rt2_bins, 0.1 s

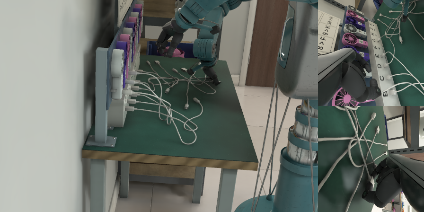R 353 -177 0, -51 -19 -84, 34 -94 0, 4, tips 17 33 106, 18 62 107, 7 43 74. L 522 170 190, 33 21 -92, -53 85 0, 11, tips 17 -28 106, 18 -65 108, 6 -44 74. Base. Camera 309 1539 605, 14 -91 -39, -98 -18 6

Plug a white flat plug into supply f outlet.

0 128 128 129 128 128 128 255 129 133 125 130 123 124 128 128 128 128 128 128 128 128 128 225 128 128 128 128 128 128 128 128 128 128 128 128
